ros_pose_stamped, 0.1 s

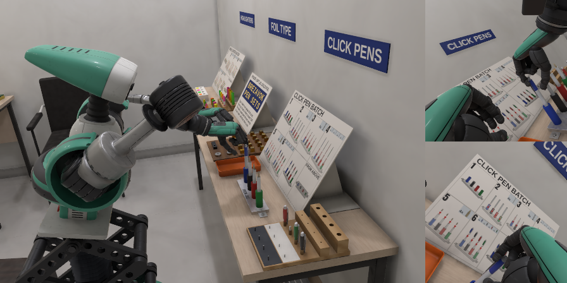R 522 43 939, 42 -3 -90, 90 -5 43, 16, tips 15 25 124, 15 68 125, 6 44 74, -10 40 66, -22 39 59. L 502 195 939, 44 -52 -74, -56 48 -67, 8, tips 15 -35 125, 21 -58 125, 4 -59 126, -12 -59 122, -28 -61 110. Base. Camera 301 -1034 1446, 11 91 -40, 98 -16 -8
right_pose: {position: {x: 0.5220, y: 0.0430, z: 0.9387}, orientation: {x: 0.708, y: 0.671, z: 0.147, w: 0.161}}
right_gripper: {position: 0.0157}
right_thumb: {thumb_x: 0.0153, thumb_y: 0.0252, thumb_z: 0.1242}
right_index: {index_x: 0.0154, index_y: 0.0681, index_z: 0.1254}
right_middle: {middle_x: 0.0058, middle_y: 0.0437, middle_z: 0.0740}
right_ring: {ring_x: -0.0097, ring_y: 0.0405, ring_z: 0.0656}
right_little: {little_x: -0.0216, little_y: 0.0392, little_z: 0.0595}
left_pose: {position: {x: 0.5024, y: 0.1952, z: 0.9392}, orientation: {x: -0.370, y: 0.855, z: -0.348, w: 0.106}}
left_gripper: {position: 0.0083}
left_thumb: {thumb_x: 0.0154, thumb_y: -0.0352, thumb_z: 0.1246}
left_index: {index_x: 0.0210, index_y: -0.0585, index_z: 0.1253}
left_middle: {middle_x: 0.0041, middle_y: -0.0586, middle_z: 0.1255}
left_ring: {ring_x: -0.0125, ring_y: -0.0591, ring_z: 0.1218}
left_little: {little_x: -0.0276, little_y: -0.0609, little_z: 0.1095}
base: {forward: 0.0000, left: 0.0000, turn_left: 0.000}

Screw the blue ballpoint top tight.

right_pose: {position: {x: 0.5251, y: 0.0348, z: 0.9384}, orientation: {x: 0.708, y: 0.672, z: 0.148, w: 0.161}}
right_gripper: {position: 0.0159}
right_thumb: {thumb_x: 0.0152, thumb_y: 0.0247, thumb_z: 0.1241}
right_index: {index_x: 0.0148, index_y: 0.0679, index_z: 0.1254}
right_middle: {middle_x: 0.0057, middle_y: 0.0438, middle_z: 0.0741}
right_ring: {ring_x: -0.0097, ring_y: 0.0405, ring_z: 0.0655}
right_little: {little_x: -0.0214, little_y: 0.0392, little_z: 0.0595}
left_pose: {position: {x: 0.5026, y: 0.1951, z: 0.9392}, orientation: {x: -0.370, y: 0.855, z: -0.348, w: 0.106}}
left_thumb: {thumb_x: 0.0153, thumb_y: -0.0348, thumb_z: 0.1246}
left_index: {index_x: 0.0210, index_y: -0.0580, index_z: 0.1259}
left_middle: {middle_x: 0.0041, middle_y: -0.0589, middle_z: 0.1255}
left_ring: {ring_x: -0.0125, ring_y: -0.0590, ring_z: 0.1218}
base: {forward: 0.0000, left: -0.0001, turn_left: 0.000}
